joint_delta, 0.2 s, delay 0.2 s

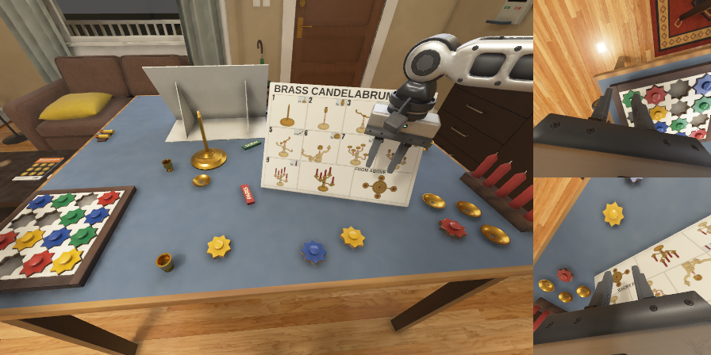R joints 124 63 -124 103 104 -84 73, 428 -332 163, 0 0 -100, 61 79 0, 34. L joints 88 77 -90 60 -89 88 41, 409 606 100, 0 0 -100, 84 -55 0, 34. Torso joints 368. Base. Camera 122 -15 448, 73 -13 -67, -18 -98 0

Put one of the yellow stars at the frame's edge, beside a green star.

R499497500499500500501500 L499502500502500499500500 B492500393
